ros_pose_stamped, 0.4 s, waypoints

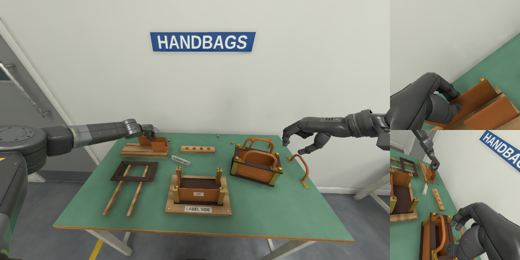R 419 -312 1102, 13 12 -98, 70 69 18, 31, tips 15 23 125, 24 70 126, 6 69 125, -10 40 66, -21 39 59. L 668 288 893, 17 0 -99, -99 0 -17, 0, tips 15 -41 123, 23 -52 125, 6 -52 125, -10 -40 62, -21 -39 56. Base. Camera 96 3 1409, 79 4 -61, 4 -100 0
right_pose: {position: {x: 0.4188, y: -0.3118, z: 1.1016}, orientation: {x: 0.382, y: 0.920, z: 0.082, w: 0.034}}
right_gripper: {position: 0.0314}
right_thumb: {thumb_x: 0.0146, thumb_y: 0.0233, thumb_z: 0.1246}
right_index: {index_x: 0.0240, index_y: 0.0699, index_z: 0.1256}
right_middle: {middle_x: 0.0058, middle_y: 0.0695, middle_z: 0.1250}
right_ring: {ring_x: -0.0102, ring_y: 0.0401, ring_z: 0.0661}
right_little: {little_x: -0.0212, little_y: 0.0395, little_z: 0.0590}
left_pose: {position: {x: 0.6677, y: 0.2876, z: 0.8935}, orientation: {x: -0.703, y: 0.706, z: -0.059, w: 0.058}}
left_gripper: {position: 0.0000}
left_thumb: {thumb_x: 0.0148, thumb_y: -0.0413, thumb_z: 0.1232}
left_index: {index_x: 0.0234, index_y: -0.0522, index_z: 0.1253}
left_middle: {middle_x: 0.0063, middle_y: -0.0523, middle_z: 0.1248}
left_ring: {ring_x: -0.0097, ring_y: -0.0402, ring_z: 0.0618}
left_little: {little_x: -0.0208, little_y: -0.0391, little_z: 0.0559}
base: {forward: 0.0000, left: 0.0000, turn_left: 0.000}

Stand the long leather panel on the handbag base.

right_pose: {position: {x: 0.4186, y: -0.3117, z: 1.1016}, orientation: {x: 0.382, y: 0.920, z: 0.082, w: 0.035}}
right_thumb: {thumb_x: 0.0146, thumb_y: 0.0234, thumb_z: 0.1247}
right_index: {index_x: 0.0233, index_y: 0.0703, index_z: 0.1256}
right_middle: {middle_x: 0.0058, middle_y: 0.0695, middle_z: 0.1249}
right_little: {little_x: -0.0209, little_y: 0.0395, little_z: 0.0591}
left_pose: {position: {x: 0.6673, y: 0.2872, z: 0.9615}, orientation: {x: -0.703, y: 0.706, z: -0.059, w: 0.058}}
left_thumb: {thumb_x: 0.0232, thumb_y: -0.0865, thumb_z: 0.0901}
left_index: {index_x: 0.0170, index_y: -0.0266, index_z: 0.1103}
left_middle: {middle_x: 0.0038, middle_y: -0.0277, middle_z: 0.1082}
left_ring: {ring_x: -0.0097, ring_y: -0.0407, ring_z: 0.0575}
left_little: {little_x: -0.0207, little_y: -0.0393, little_z: 0.0532}
base: {forward: -0.0001, left: 0.0001, turn_left: 0.000}
